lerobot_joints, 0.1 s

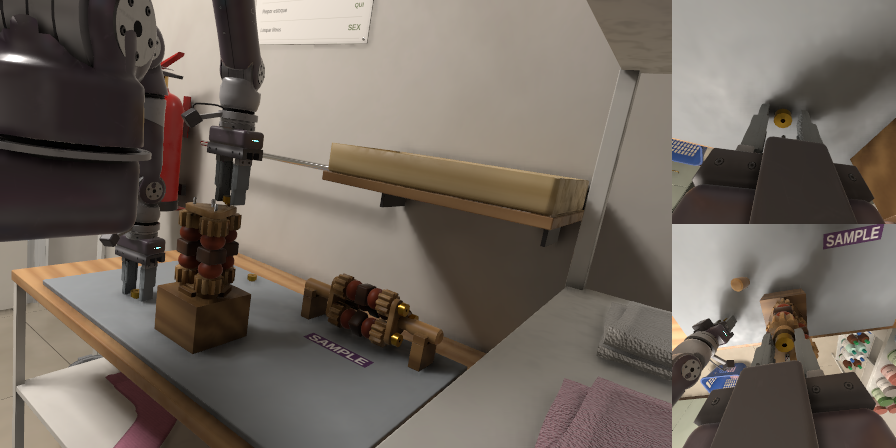R joints -31 33 13 96 0 38 29, 421 29 272, 0 0 -100, 5 -100 0, 31. L joints 9 46 53 78 -7 2 9, 371 240 27, 0 0 -100, 19 -98 0, 42. Torso joints 867. Base. Camera -109 -621 405, 78 59 -19, 62 -77 14
{"right_j1.pos": -31.3, "right_j2.pos": 33.0, "right_j3.pos": 12.9, "right_j4.pos": 96.3, "right_j5.pos": -0.3, "right_j6.pos": 37.6, "right_j7.pos": 28.7, "right_grip.pos": 33, "left_j1.pos": 9.0, "left_j2.pos": 46.4, "left_j3.pos": 52.7, "left_j4.pos": 78.5, "left_j5.pos": -6.9, "left_j6.pos": 2.4, "left_j7.pos": 8.7, "left_grip.pos": 44, "t1.pos": 867.0, "forward.pos": 0.0, "left.pos": 0.0, "turn_left.pos": 0.0}

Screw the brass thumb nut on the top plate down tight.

{"right_j1.pos": -31.3, "right_j2.pos": 32.9, "right_j3.pos": 13.1, "right_j4.pos": 96.2, "right_j5.pos": -0.3, "right_j6.pos": 37.7, "right_j7.pos": 14.1, "right_grip.pos": 33, "left_j1.pos": 9.0, "left_j2.pos": 46.4, "left_j3.pos": 52.7, "left_j4.pos": 78.5, "left_j5.pos": -6.9, "left_j6.pos": 2.3, "left_j7.pos": 8.7, "left_grip.pos": 44, "t1.pos": 867.0, "forward.pos": -0.1, "left.pos": 0.0, "turn_left.pos": 0.0}
